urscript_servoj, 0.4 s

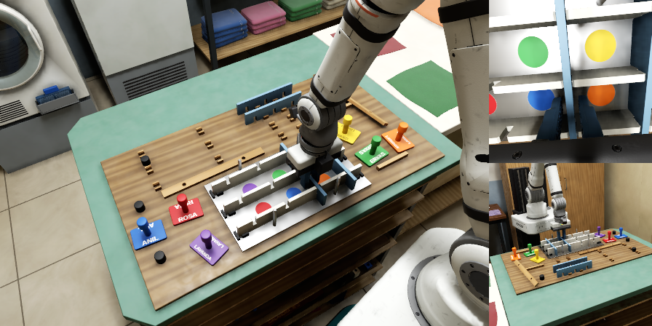R joints 7 27 135 0 17 5, 423 -46 47, 0 0 -100, -21 -98 0, 20. Torso joints 564. Base. Camera 119 373 719, 51 -39 -77, -65 -76 -5
servoj([0.1240, 0.4789, 2.3584, -0.0047, 0.2993, 0.0932])
rq_move(210)
set_torso([0.564])
set_base([0.000, 0.000, 0.0000])

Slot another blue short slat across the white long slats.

servoj([0.1238, 0.4346, 2.3603, -0.0045, 0.3410, 0.0931])
rq_move(204)
set_base([0.000, 0.000, -0.0001])
